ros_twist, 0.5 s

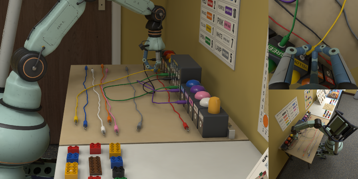R 561 39 783, 1 -1 -100, 11 99 -1, 7, tips 0 -14 146, 8 9 144, -4 8 142. Base. Camera -372 -1710 1292, 41 86 -29, 90 -43 1

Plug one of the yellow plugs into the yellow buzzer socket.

twist: {linear: {x: 0.016, y: -0.005, z: -0.001}, angular: {x: 0.00, y: 0.00, z: 0.00}}
gripper: {position: 0.006}
thumb: {thumb_x: 0.000, thumb_y: 0.000, thumb_z: 0.000}
index: {index_x: 0.000, index_y: 0.000, index_z: 0.000}
middle: {middle_x: 0.000, middle_y: 0.000, middle_z: 0.000}
cmd_vel: {linear: {x: 0.000, y: 0.000}, angular: {z: 0.000}}
